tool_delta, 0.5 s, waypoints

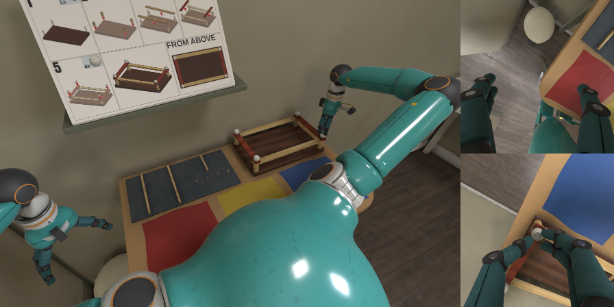R 371 599 754, 1 100 0, -55 1 -83, 11, tips 0 -14 145, 12 14 146, -12 13 146. L -375 535 239, 0 100 1, 60 -1 80, 126, tips 0 75 145, 12 -74 147, -12 -74 147. Base. Camera 719, -2 69 72, 100 3 0

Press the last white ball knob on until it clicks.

R500500500500499500489t500508500i500492500m500491500 L500500500 B500500500
